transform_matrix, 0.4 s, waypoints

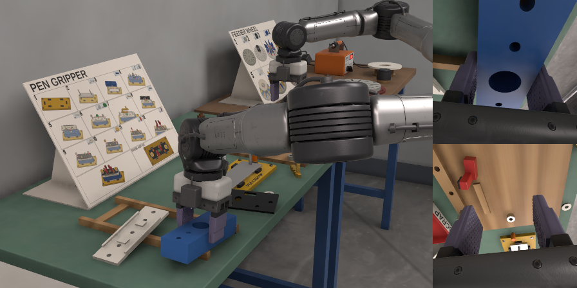R 447 -421 139, 0 0 -100, -95 31 0, 62. L 567 223 42, 3 10 -99, -93 36 0, 56. Base. Camera 379 1118 518, 16 -93 -32, -99 -17 0
right matrix: -0.307 -0.952 0.001 0.447 -0.952 0.307 0.001 -0.421 -0.001 0.000 -1.000 0.139; gripper: 0.062
left matrix: -0.356 -0.934 0.034 0.567 -0.929 0.358 0.096 0.223 -0.101 0.003 -0.995 0.042; gripper: 0.056
base: 0.000 0.000 0.000

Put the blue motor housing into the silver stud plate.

left matrix: -0.357 -0.933 0.035 0.567 -0.929 0.359 0.095 0.214 -0.101 0.001 -0.995 0.115; gripper: 0.048
